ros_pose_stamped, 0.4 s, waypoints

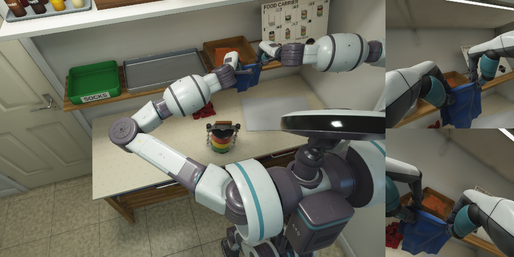R 665 -135 1315, 34 4 -94, 94 -7 34, 0, tips 17 41 154, 30 57 153, 6 63 155. L 657 -32 1304, 28 -53 -80, -92 10 -39, 0, tips 20 -45 154, 25 -65 155, 6 -64 155. Base. Camera -142 396 2036, 57 -13 -81, -25 -97 -2
right_pose: {position: {x: 0.6655, y: -0.1350, z: 1.3155}, orientation: {x: 0.717, y: 0.675, z: 0.140, w: 0.102}}
right_gripper: {position: 0.0000}
right_thumb: {thumb_x: 0.0171, thumb_y: 0.0413, thumb_z: 0.1541}
right_index: {index_x: 0.0296, index_y: 0.0573, index_z: 0.1529}
right_middle: {middle_x: 0.0056, middle_y: 0.0631, middle_z: 0.1548}
left_pose: {position: {x: 0.6565, y: -0.0321, z: 1.3037}, orientation: {x: 0.593, y: -0.740, z: 0.311, w: 0.062}}
left_gripper: {position: 0.0000}
left_thumb: {thumb_x: 0.0200, thumb_y: -0.0452, thumb_z: 0.1542}
left_index: {index_x: 0.0252, index_y: -0.0645, index_z: 0.1551}
left_middle: {middle_x: 0.0059, middle_y: -0.0636, middle_z: 0.1549}
base: {forward: 0.0000, left: 0.0000, turn_left: 0.000}

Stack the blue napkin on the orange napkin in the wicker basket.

right_pose: {position: {x: 0.6654, y: -0.1351, z: 1.3154}, orientation: {x: 0.717, y: 0.675, z: 0.140, w: 0.102}}
right_thumb: {thumb_x: 0.0242, thumb_y: 0.0744, thumb_z: 0.1422}
right_index: {index_x: 0.0280, index_y: 0.0432, index_z: 0.1464}
right_middle: {middle_x: 0.0065, middle_y: 0.0538, middle_z: 0.1501}
left_pose: {position: {x: 0.6622, y: -0.0308, z: 1.3167}, orientation: {x: 0.571, y: -0.777, z: 0.256, w: 0.075}}
left_thumb: {thumb_x: 0.0246, thumb_y: -0.0768, thumb_z: 0.1423}
left_index: {index_x: 0.0289, index_y: -0.0430, index_z: 0.1466}
left_middle: {middle_x: 0.0066, middle_y: -0.0540, middle_z: 0.1501}
